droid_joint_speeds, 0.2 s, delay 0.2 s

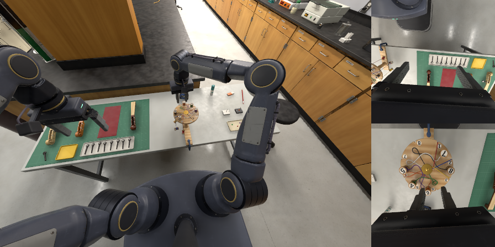R joints 0 46 37 75 -43 81 38, 530 -69 228, 0 1 -100, -9 100 1, 36. L joints -17 -12 -7 102 -21 93 10, 302 281 376, 0 0 -100, 0 100 0, 110. Torso joints 529. Camera 42 -11 730, 55 -9 -83, -16 -99 0

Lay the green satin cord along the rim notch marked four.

[0.12, -0.08, -0.06, 0.06, 0.04, -0.07, 0.06, 0.68, 0.00, 0.00, 0.00, 0.00, 0.00, 0.00, 0.00, 0.00, 0.000]
